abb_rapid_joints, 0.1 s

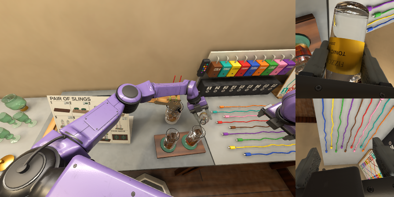R joints 148 67 36 122 -72 -101 -51, 488 -377 1115, 33 -38 -86, 76 65 0, 94. L joints 84 -6 71 43 126 70 21, 536 -166 958, -26 -65 -72, 29 -76 59, 53. Torso joints 826. Base. Head 20 51. Camera 122 26 1536, 59 22 -78, 34 -94 0
T_ROB_R: MoveAbsJ [148.0,66.5,35.6,121.7,-71.6,-100.7,-51.4], vmax, fine, tool0;
T_ROB_R: g_MoveTo 94.0;
T_ROB_L: MoveAbsJ [83.6,-5.7,71.3,42.7,126.3,70.0,20.6], vmax, fine, tool0;
T_ROB_L: g_MoveTo 52.9;
Set_torso [826.1];
Set_base [0.0,0.0,0.0];
Set_head [19.9,50.9];

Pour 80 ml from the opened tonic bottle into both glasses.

T_ROB_R: MoveAbsJ [148.1,66.6,35.6,121.8,-71.6,-100.8,-51.3], vmax, fine, tool0;
T_ROB_L: MoveAbsJ [83.7,-5.5,71.3,43.2,126.3,69.6,20.9], vmax, fine, tool0;
T_ROB_L: g_MoveTo 43.0;
Set_base [0.1,-0.1,0.0];
Set_head [19.8,50.9];
